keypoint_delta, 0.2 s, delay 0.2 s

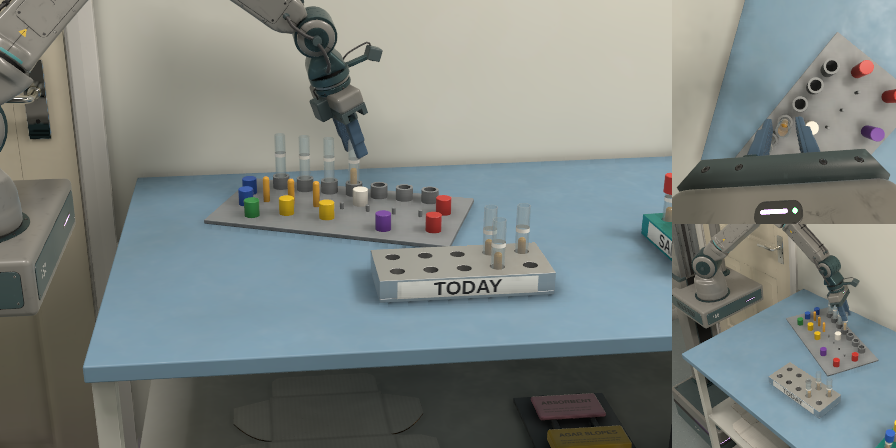R 26 545 1707, 30 94 17, 45 2 -89, 33. Base. Camera 1492, -1 38 93, 100 1 0

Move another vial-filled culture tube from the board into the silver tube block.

R499500501508500485493500513 B500500500
